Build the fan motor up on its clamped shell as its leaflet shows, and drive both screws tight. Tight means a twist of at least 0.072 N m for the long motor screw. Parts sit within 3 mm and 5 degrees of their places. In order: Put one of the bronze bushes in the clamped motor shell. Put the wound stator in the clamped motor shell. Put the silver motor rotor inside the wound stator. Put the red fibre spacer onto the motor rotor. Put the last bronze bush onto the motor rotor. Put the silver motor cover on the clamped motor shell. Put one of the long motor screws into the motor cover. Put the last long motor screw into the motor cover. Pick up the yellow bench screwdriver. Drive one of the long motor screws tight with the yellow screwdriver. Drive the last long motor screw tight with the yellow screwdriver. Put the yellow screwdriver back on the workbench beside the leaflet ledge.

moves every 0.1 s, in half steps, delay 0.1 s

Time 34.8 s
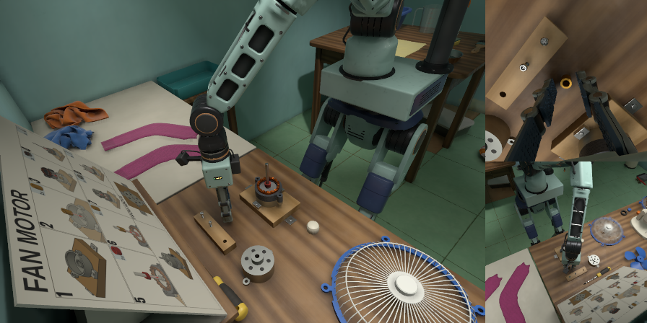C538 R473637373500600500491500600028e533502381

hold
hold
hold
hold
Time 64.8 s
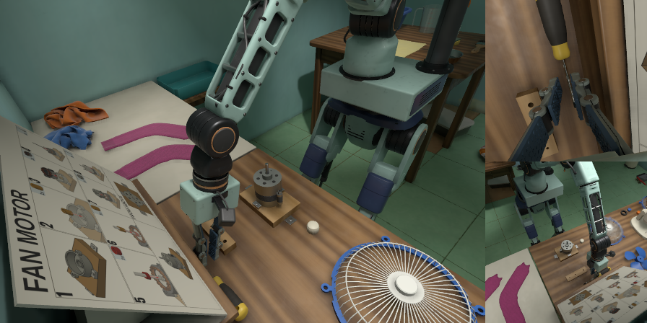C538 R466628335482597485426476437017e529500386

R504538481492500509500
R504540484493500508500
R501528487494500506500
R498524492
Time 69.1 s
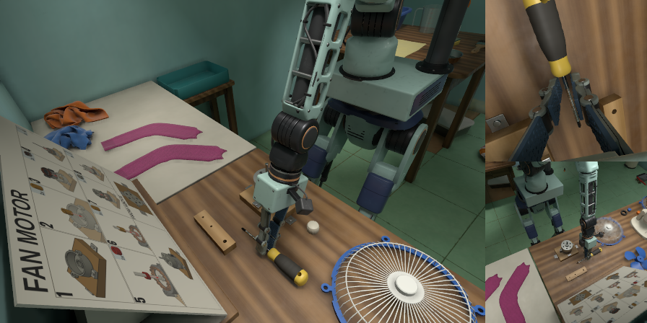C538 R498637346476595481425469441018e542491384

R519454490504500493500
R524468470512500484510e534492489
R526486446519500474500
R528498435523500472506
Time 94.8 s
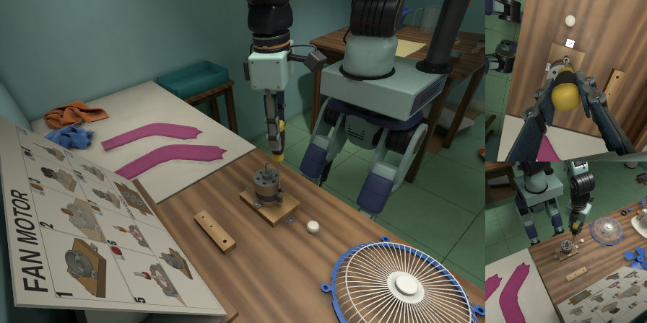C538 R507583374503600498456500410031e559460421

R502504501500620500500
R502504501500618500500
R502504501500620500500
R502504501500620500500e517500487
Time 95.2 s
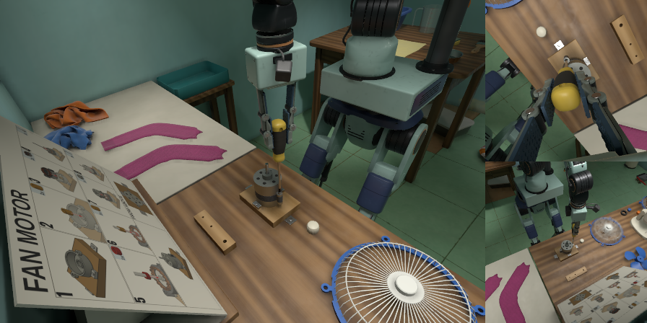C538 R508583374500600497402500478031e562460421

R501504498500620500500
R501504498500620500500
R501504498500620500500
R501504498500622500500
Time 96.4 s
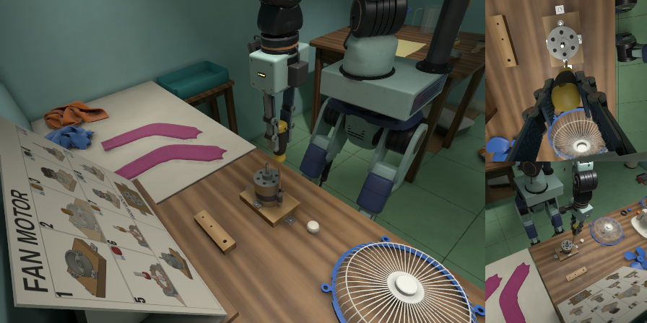C538 R508583373499600502578500563031e573464407

R499504497502570501500
hold
hold
hold
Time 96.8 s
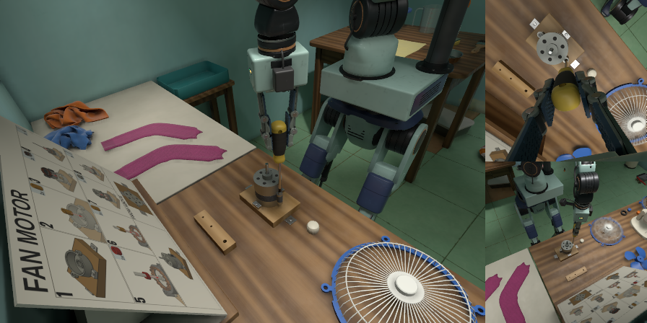C538 R508583373500600503599500514031e576466402

R500498500
R500490500500494500500
R502490501500452500500
R503494502499406502500
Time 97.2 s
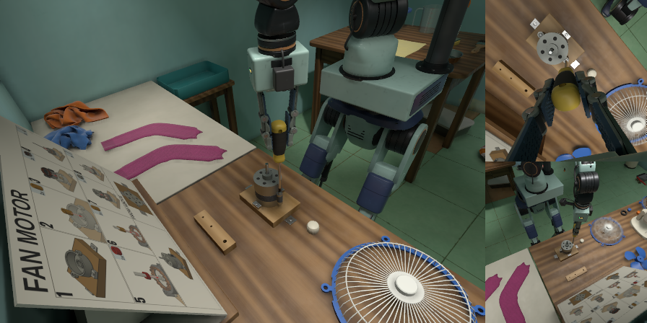C538 R508583373500600503599500516031e576466403

R502498504499384502500
R501498503500382500500
R502500501500384500500
R503500502500384500500e488490525
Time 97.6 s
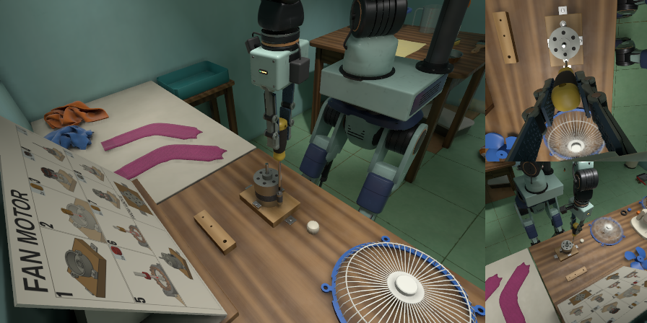C538 R508582374498600502557500582031e572462411

R501498503500382500500
R499498502500384500500
R498500503500382500500
R498500503499384502500
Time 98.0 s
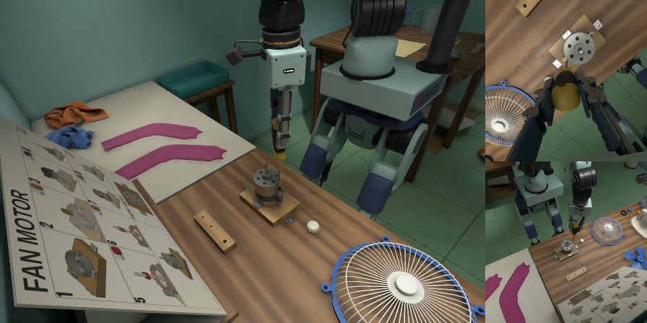C538 R509582374497600500472499596031e569460416

R499500502499382502500
R499500502500382500500
R497498501500382500500
R496498500500382500500
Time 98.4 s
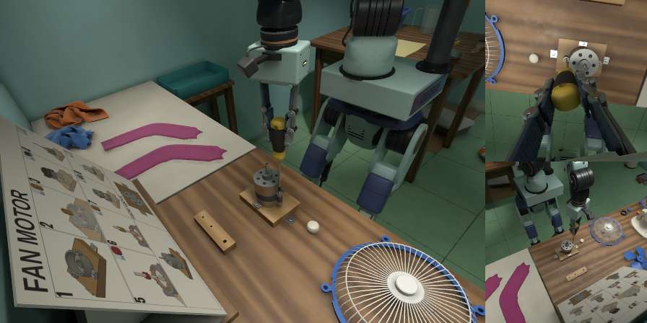C538 R508582374499600498408500539031e565459420

R497500501500380500500
R498500499499382502500
R497500498499384502500e493502501
R497498498499382502500
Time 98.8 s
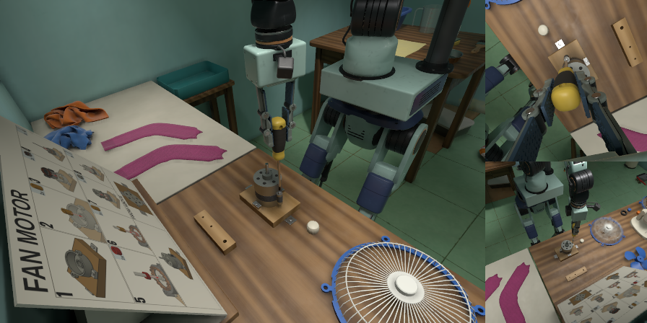C538 R508582374501600497412500453031e562460421

R500500496500382500500
R499500497500380500500
R499500497499382502500
R499500497499390502500
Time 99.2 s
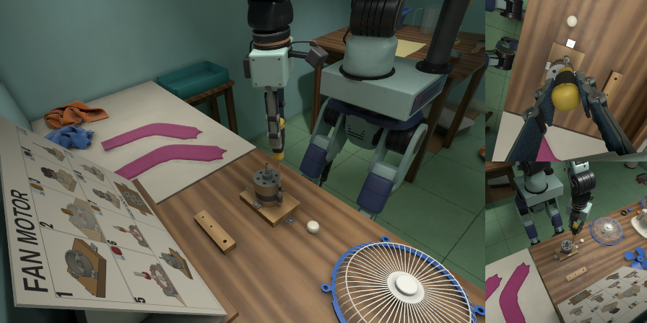C538 R507582374503600499482500402031e559460421

R499506497499432502500
R500514500500486500500
R502512501500546500500
R502510504501594498500
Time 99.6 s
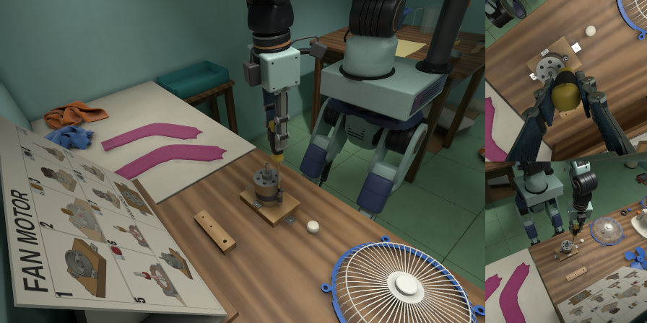C538 R507583373503600500532500405031e557461422

R502510504501616498500
R502510504499622497500e514500487
R503510502499622497500
R504510500501622498500
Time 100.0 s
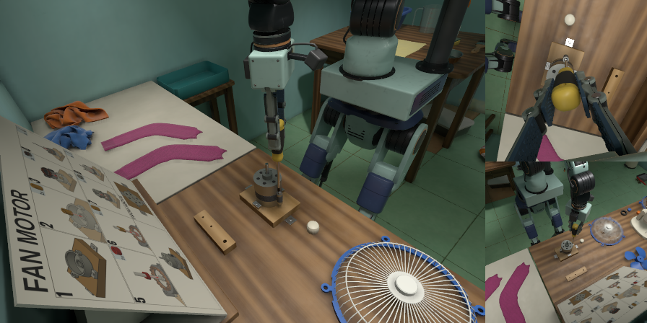C538 R507583374502600498456499410031e560460421

R504510500499622497500
R503510502498620499500
R503510499498620499500
R501510498499620497500
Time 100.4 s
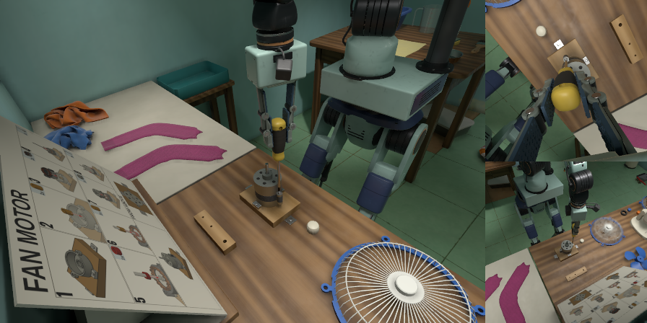C538 R508583375500600497402499478031e563460420

R501510498498620499500e515504481
R504510498500622500500e520504481
R504510498500620500500e518506480
R501510498498620499500
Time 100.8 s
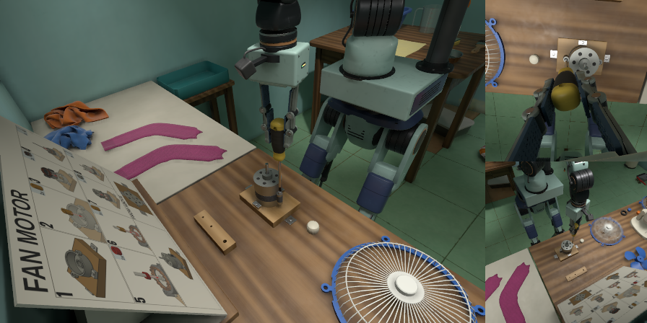C538 R509583374498600498422500562031e567460417

R499510497500620500500
R500510496500620500500
R499510497500622500500
R499510497500622500500e523514460
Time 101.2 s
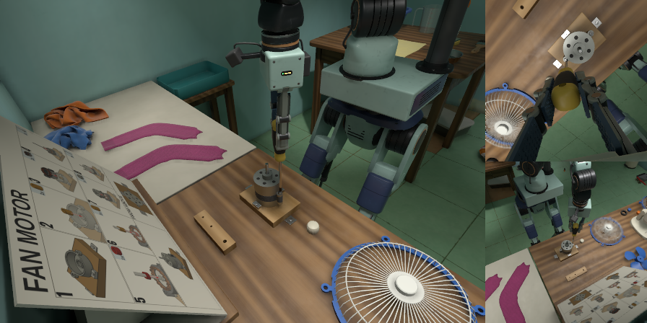C538 R509583374498600500499500600031e570461413

R498510496500620500500
R498512496502620501500
R497512498502620501500
R497512498502614501500
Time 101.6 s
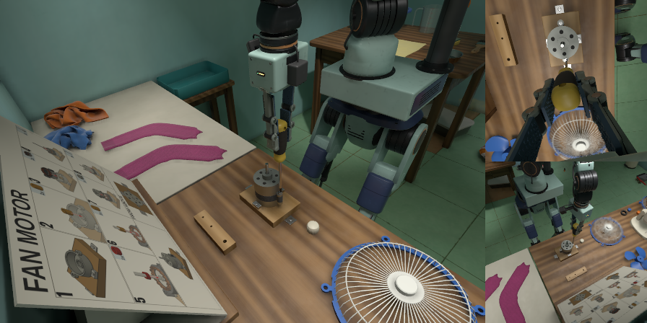C538 R508583373499600502578499563031e575464405

R498510499502570501500
R501510498502526501500
R500510500
hold
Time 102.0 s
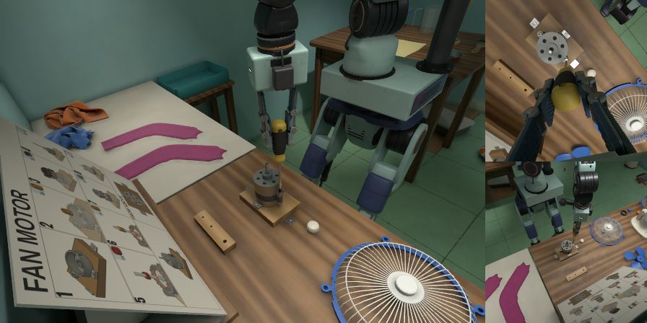C538 R508583373500600503599499515031e577467400

hold
R500504500
R502496501499494502500
R501496503499452502500e499490518
R501496503499408502500
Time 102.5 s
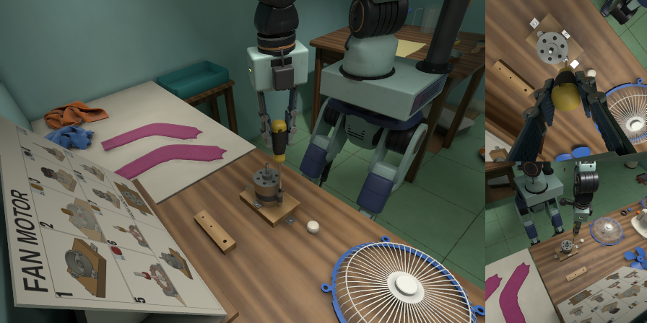C538 R508583373500600503599500516031e578467401

R502498501500386500500
R503498502500382500500
R502498504499382502500
R501498503499384502500
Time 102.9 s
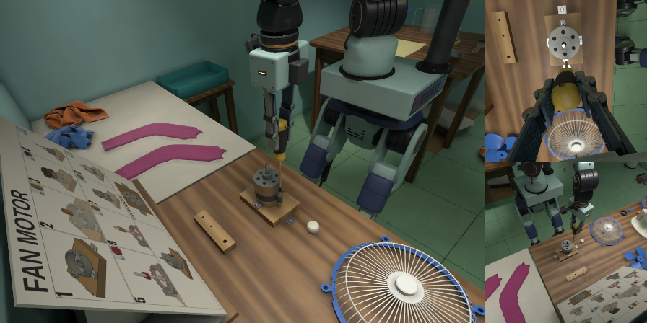C538 R509582374498600502558499582031e574463408

R501500503500384500500
R499500502500384500500
R499500502499382502500
R498500503499380502500
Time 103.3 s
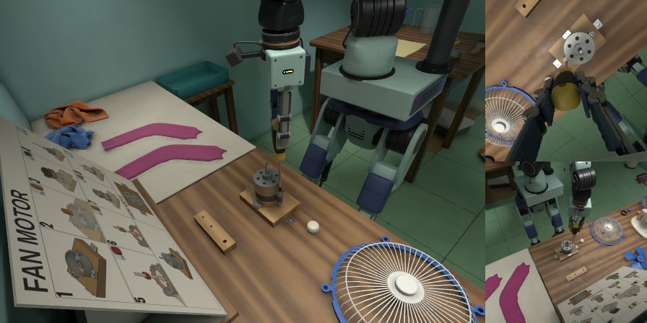C538 R509582374498600500473500596031e569461415

R498498503500382500500
R499498502500382500500e489500507
R498498499499384502500
R499496497499384502500
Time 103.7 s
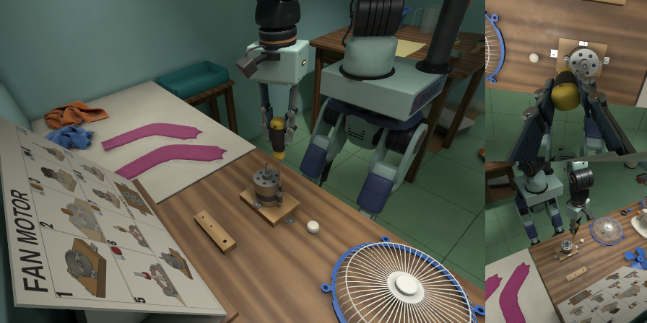C538 R508582375499600497408500538031e566460419

R498494496501380503500
R498496495499382502500
R501496494500382500500
R501494494500382500500
